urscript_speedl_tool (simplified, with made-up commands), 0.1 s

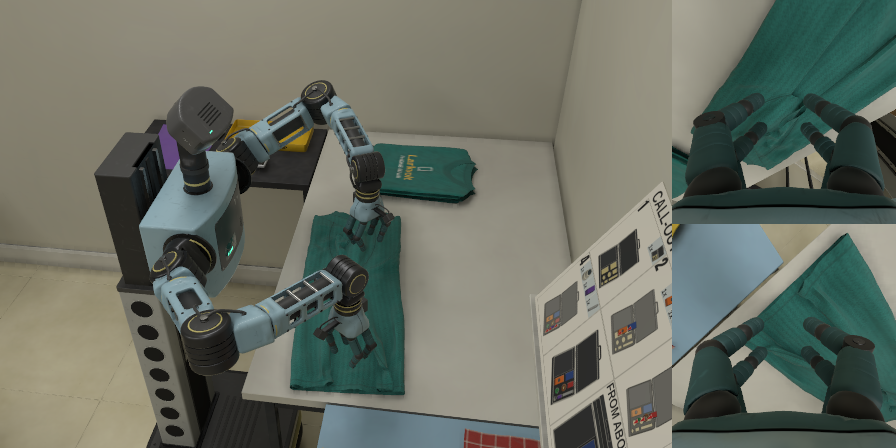R 0 1155 1042, 1 100 0, -69 1 72, 40, tips 19 -28 131, 19 28 131, -19 28 131, -19 -28 131. L 51 1134 1407, -1 100 1, -78 0 -62, 40, tips 19 28 131, 19 -28 131, -19 -28 131, -19 28 131. Base. Camera 1270, -2 61 79, 100 3 0

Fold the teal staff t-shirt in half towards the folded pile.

right: speedl(in_tool([0.062, 0.051, 0.001, 0.02, -0.01, 0.71]), a=5)
right: rq_move(164)
right: set_thumb([0.000, 0.000, 0.000])
right: set_index([0.000, 0.000, 0.000])
right: set_middle([0.000, 0.000, 0.000])
right: set_ring([0.000, 0.000, 0.000])
left: speedl(in_tool([0.143, 0.045, 0.002, 0.00, -0.01, -0.71]), a=5)
left: rq_move(164)
left: set_thumb([0.000, 0.000, 0.000])
left: set_index([0.000, 0.000, 0.000])
left: set_middle([0.000, 0.000, 0.000])
left: set_ring([0.000, 0.000, 0.000])
set_base([0.000, 0.000, 0.00])
